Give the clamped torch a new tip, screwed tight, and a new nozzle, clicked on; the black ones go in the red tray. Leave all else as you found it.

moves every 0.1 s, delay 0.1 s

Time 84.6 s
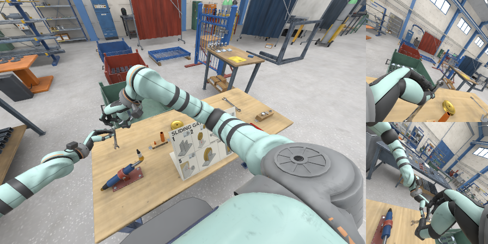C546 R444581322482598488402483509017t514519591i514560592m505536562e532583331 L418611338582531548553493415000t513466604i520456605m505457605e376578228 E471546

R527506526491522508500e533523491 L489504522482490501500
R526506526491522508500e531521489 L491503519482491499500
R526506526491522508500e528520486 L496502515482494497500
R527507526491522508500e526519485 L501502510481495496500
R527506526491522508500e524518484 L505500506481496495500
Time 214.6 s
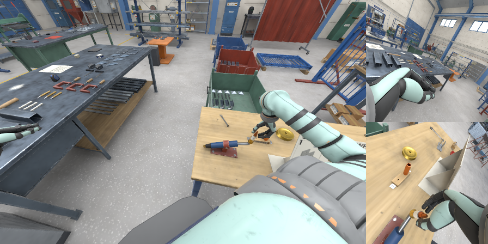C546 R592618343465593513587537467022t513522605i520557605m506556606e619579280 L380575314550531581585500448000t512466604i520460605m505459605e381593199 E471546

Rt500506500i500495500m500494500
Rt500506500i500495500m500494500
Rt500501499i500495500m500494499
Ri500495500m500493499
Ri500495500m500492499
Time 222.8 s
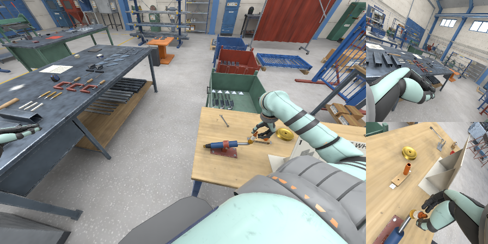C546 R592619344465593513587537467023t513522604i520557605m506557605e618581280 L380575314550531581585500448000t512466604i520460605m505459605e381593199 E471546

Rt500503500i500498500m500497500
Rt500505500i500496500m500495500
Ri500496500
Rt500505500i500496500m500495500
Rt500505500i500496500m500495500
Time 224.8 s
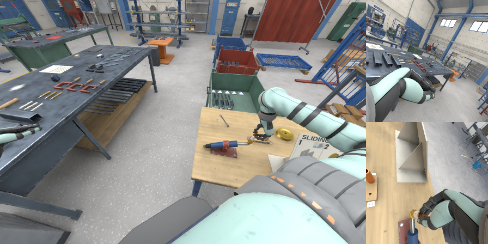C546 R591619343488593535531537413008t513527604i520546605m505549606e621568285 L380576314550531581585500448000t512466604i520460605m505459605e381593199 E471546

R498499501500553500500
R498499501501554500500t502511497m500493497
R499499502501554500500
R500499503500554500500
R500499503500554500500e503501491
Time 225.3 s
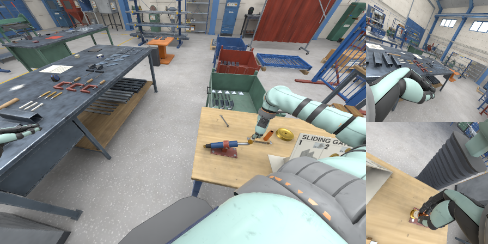C546 R591619343524593528441537428007t513528604i520546605m505550606e622562285 L380576314550531581585500448000t512466604i520460605m505459605e381593199 E471546

R501500503501553500500
R502500503501554500500
R503500503500554499500
R504500502500553499500t501509497i498493497m500491496
R504500502501553499500
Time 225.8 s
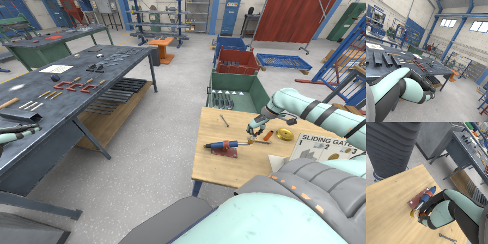C546 R591619344537593493408538514007t513529604i520546605m505551606e624560281 L381576314550531581585500448000t512466604i520460605m505459605e381593199 E471546

R505500501501554499500t501510497i498494498
R506500501500554500500
R506500500500553500500e502492493
R506500499500554499500e502501491
R506500498500554499500e501505494
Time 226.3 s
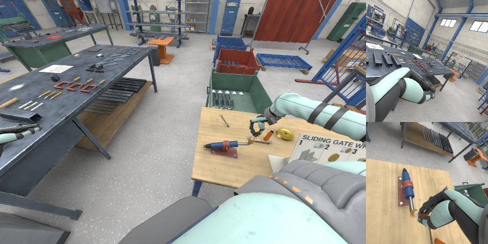C546 R591619344513593465465538586007t513529604i520547605m505551606e626555276 L381576314550531581585500448000t512466604i520460605m505459605e381593199 E471546

R506500498500554499500e501502496
R506500497500552499500e500501500
R505499496500542499500e500499501
R504499497500530499500e499498504
R503499497500516499500
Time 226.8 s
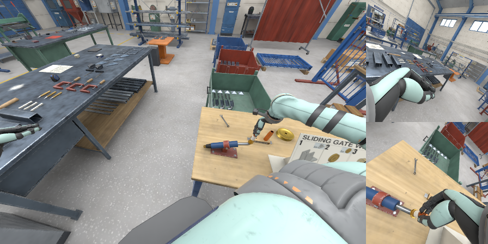C546 R591619344481593468547537580007t513529604i520547605m505550606e626556274 L381576314550531581585500448000t512466604i520460605m505459605e381593198 E471546

R502499497
hold
R502499497499500500500
hold
hold
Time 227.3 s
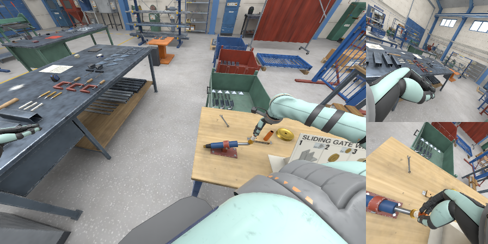C546 R591619344478593470554537575007t513529604i520547605m505550606e625555275 L380576314550531581585500448000t512466604i520460605m505459605e381593198 E471546

R501498498500500500500
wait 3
R501499498t500509497m500493497
R502499497499498499500t500504499i499498499m500497499
Rt500499500i500501500m500501500
R502499497500497500500i500501500m500501500
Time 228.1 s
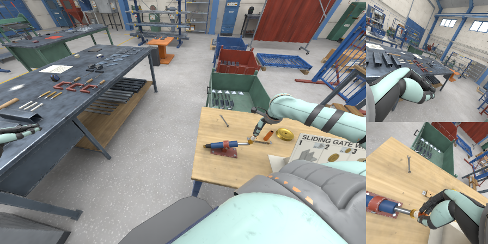C546 R591619344478593470554537576007t513528604i520547605m505550606e625555275 L380576314550531581585500448000t512466604i520460605m505459605e381593199 E471546

R501499498500488500500t500498500i500502500m500502500
R500499498500477500500t500498500i500502500m500503500
R499499499500464500500t500495500i500505500m500505500
R499500499500452500500i500509500m500505500
R498500499500447500500i500510499m500504499
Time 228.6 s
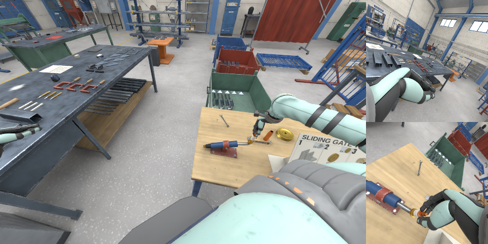C546 R591619344490593464525537589014t513525605i521550605m505554606e625559274 L380576314550531581585500448000t512466604i520460605m505459605e381593199 E471546

R497499499500446499500i499509500m500502499e497517502
R497499498500446500500t499499500
R498499498500446500500i500499500
R498499497500446500500i500497500e496510509
R498498497500447500500m500499500
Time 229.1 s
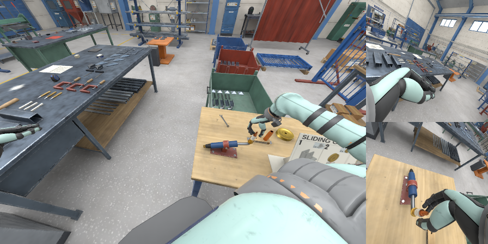C546 R591620344526593473436537567024t513522604i520560605m505557605e624567274 L380575314550531581585500448000t512466604i520460605m505459605e381593199 E471546

R499498497500447500500
R500498497500446500500e496504512
R500498497500447500500
R501499496500447499500
R501498497500447499500e496502511
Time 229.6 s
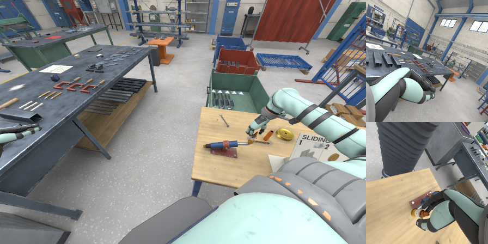C546 R591619343536593509410537479023t512522604i520557605m505557605e622570280 L380575314550531581585500448000t512466604i520460605m505459605e381593199 E471546

R501498497500446500500
R502499497500446500500
R503499498500447500500
R503498499500447500500e497507503
R502498499500447499500e498504502
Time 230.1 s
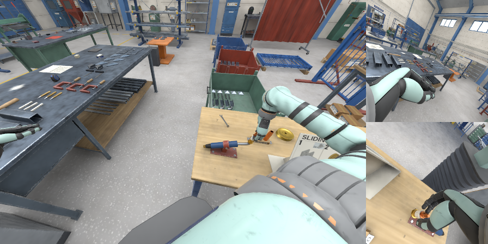C546 R592620343511593536472537412022t512522604i520557605m505556605e620571284 L380576314550531581585500448000t512466604i520460605m505459605e381593199 E471546

R502498499500447499500e501497499
R502498500500447500500e502499496
R502499500500447500500e501505493
R502499501500449500500
R501498501500458500500
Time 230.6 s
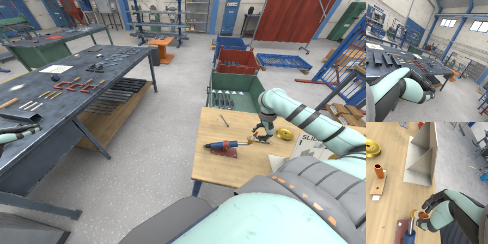C546 R592620343475593528562537431022t512522604i520557605m505556605e620573283 L380576314550531581585500448000t512466604i520460605m505459605e381593199 E471546

R500499500500470500500
R500498499500485500500
R500498499500496500500
hold
hold
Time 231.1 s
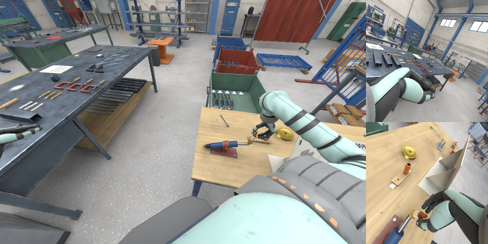C546 R592619343465593513587537467022t512522604i520557605m505556605e619580280 L380576314550531581585500448000t512466604i520460605m505459605e381593199 E471546

Rt500505500i500496500m500495500
hold
Rt500505500i500496500m500495500
Rt500505500i500496500m500495500
Rt500499500i500496500m500495500
Ri500496500m500495500
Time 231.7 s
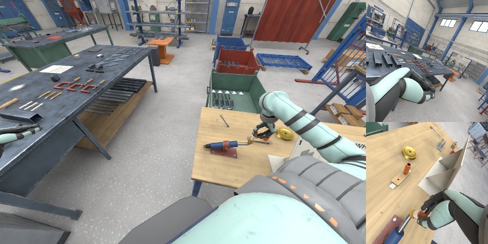C546 R592619343465593513587537467013t512526605i520552605m505550605e619580280 L380576314550531581585500448000t512466604i520460605m505459605e381593199 E471546

Ri500496500m500500499
Ri500496500
R499499500i500496500
Ri500495500
Ri500495500
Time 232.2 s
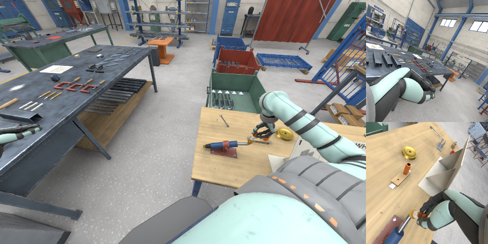C546 R592620343465593513587537467011t512524605i520547605m505550605e618580280 L380576314550531581585500448000t512466604i520460605m505459605e381593199 E471546

Rt501505499i500499499m500499500
Rt501508498i499498498m500498499
Rt501506499i499499499
R499499499501506500500t500507499i499497499m500497499
R499499498501517500500t500507498m500496499
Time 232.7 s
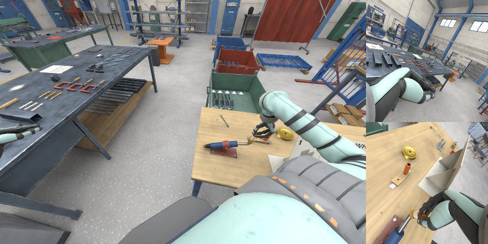C546 R592620344465593513587537467009t513526604i520546605m505550605e618580280 L380576314550531581585500448000t512466604i520460605m505459605e381593199 E471546

R499499498500530500500t501509498e505481507
R498499498500543500500
R498499498500551500500t501510497
R498499499500553500500t501510497i499496498m500495498e502479508
R498499500500553500500t502512496i499495498m500494498
